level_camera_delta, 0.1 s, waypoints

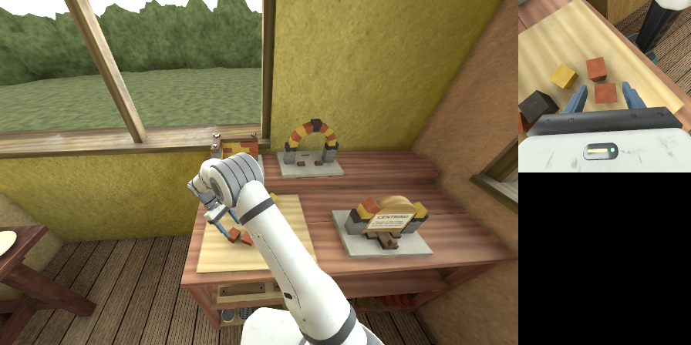R -112 665 443, 55 77 -34, -52 -1 -85, 65. Base. Head 8 39. Camera 753, 0 63 77, 100 0 0

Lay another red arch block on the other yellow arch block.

R500515500501501500500 B500500500 E502500
